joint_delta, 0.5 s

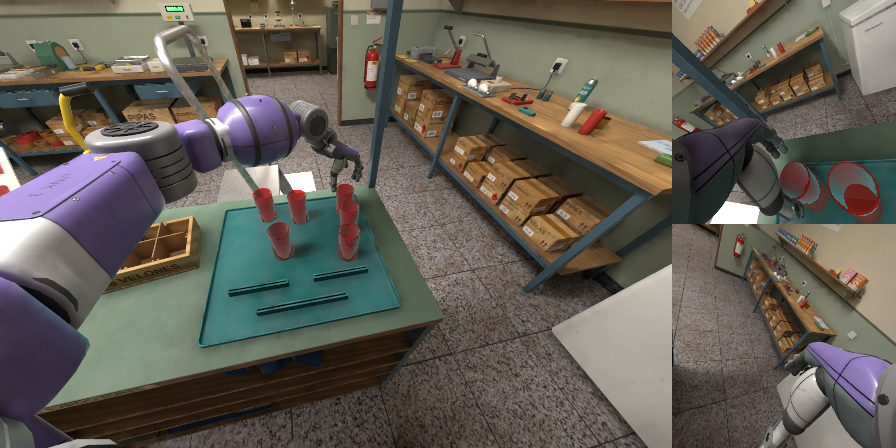R joints 125 115 -74 130 -94 84 -151, 300 -450 306, 0 0 -100, 97 -25 0, 96, tips 15 -12 123, 21 106 124, 4 106 125, -13 107 122. L joints 102 36 -87 65 86 -48 -2, 663 177 124, 0 0 -100, -87 50 0, 69, tips 15 -5 124, 24 -88 125, 7 -89 125, -10 -40 66. Torso joints 477. Base. Camera 139 26 508, 66 23 -72, 32 -95 0

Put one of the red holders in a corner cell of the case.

L463488502478490531487499t500499500i500500500m500500500r500500500
